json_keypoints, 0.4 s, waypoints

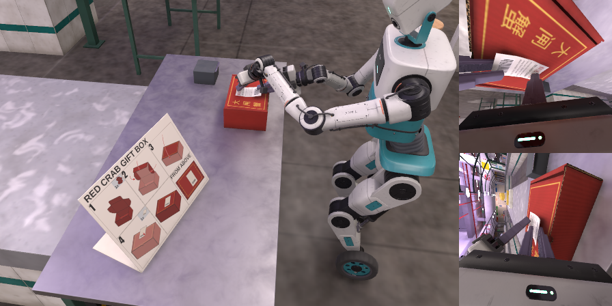R 586 -45 122, 92 13 -37, -37 -5 -93, 13. L 680 -32 121, 49 -43 -76, 66 75 0, 0. Base. Camera 353 1267 981, 20 -70 -69, -96 -28 0
{"right": {"points": [475.3, -61.5, 166.2, 591.6, -44.5, 137.2, 579.5, -46.3, 106.3]}, "left": {"points": [621.5, 19.4, 212.7, 686.7, -24.6, 121.5, 673.4, -39.5, 121.4]}, "base": [0.0, 0.0, 0.000]}

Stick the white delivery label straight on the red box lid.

{"right": {"points": [466.6, -64.0, 168.6, 582.9, -47.0, 139.2, 570.6, -48.8, 108.3]}, "left": {"points": [621.8, 20.1, 209.3, 686.4, -23.6, 117.5, 673.2, -38.6, 117.5]}}
